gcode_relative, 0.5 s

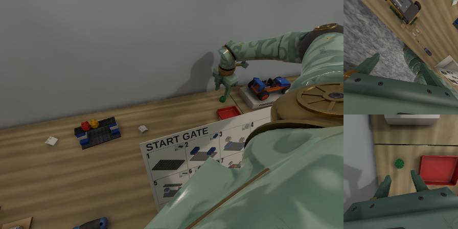R 351 -642 75, -3 -12 -99, -96 27 0, 54. L 371 374 427, 0 0 -100, 0 -100 0, 110. Base. Head -45 50. Camera 110 -55 601, 45 -45 -77, -71 -71 0

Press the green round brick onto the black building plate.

T1 G91 G1 X-10.5 Y-18.1 Z-5.0 A-0.4 B0.2 C-0.1 S54.3
